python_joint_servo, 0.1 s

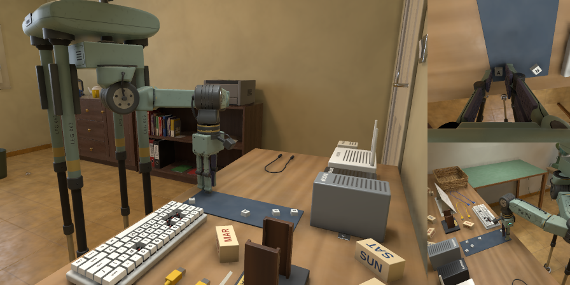R joints -82 86 86 130 -90 -96 119, 576 105 757, 0 0 -100, 21 -98 0, 26. Torso joints 571. Base. Camera 1181 -395 1061, -74 63 -23, 65 76 0
arm.servo_j([-1.426, 1.505, 1.498, 2.276, -1.571, -1.669, 2.080])
arm.gripper.move(0.026)
torso.move(0.571)
base.move(0.000, 0.000, 0.000)

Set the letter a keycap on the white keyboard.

arm.servo_j([-1.430, 1.494, 1.517, 2.278, -1.550, -1.661, 2.083])
arm.gripper.move(0.011)
